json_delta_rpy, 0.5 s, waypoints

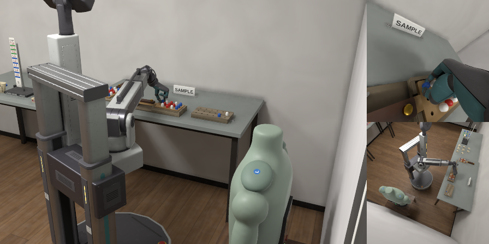R 637 292 832, 1 1 -100, 91 -41 0, 0, tips 14 37 121, 16 62 122, 7 32 70, -8 29 64, -17 31 57. Base. Camera -931 -1347 1673, 67 62 -40, 69 -73 2

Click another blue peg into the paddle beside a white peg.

{"arm": {"position": {"x": -0.4, "y": -0.6, "z": 0.7}, "rotation": {"roll": -0.2, "pitch": 0.5, "yaw": -0.5}, "thumb": {"thumb_x": 0.1, "thumb_y": -1.0, "thumb_z": 0.0}, "index": {"index_x": -0.4, "index_y": 0.4, "index_z": 0.1}, "middle": {"middle_x": 0.0, "middle_y": -0.4, "middle_z": 0.7}, "ring": {"ring_x": -0.3, "ring_y": -0.3, "ring_z": -0.5}, "little": {"little_x": -0.3, "little_y": 0.0, "little_z": 0.4}}, "base": {"forward": 0.1, "left": 0.0, "turn_left": 0.0}}
